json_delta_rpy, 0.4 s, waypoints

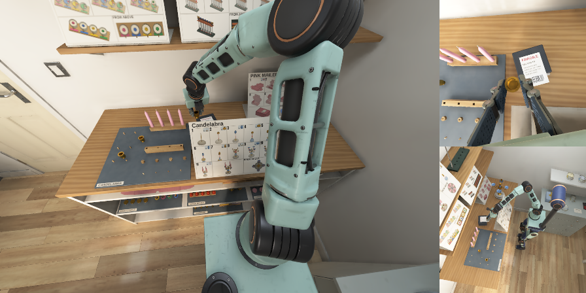R 599 177 223, 45 10 -89, 23 -97 1, 29. Base. Head -7 53. Camera -6 126 716, 60 -7 -80, -11 -99 0

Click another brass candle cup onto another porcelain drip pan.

{"arm": {"position": {"x": 16.1, "y": -149.3, "z": 22.8}, "rotation": {"roll": -0.4, "pitch": 0.1, "yaw": -12.2}, "grip": 0.14}}
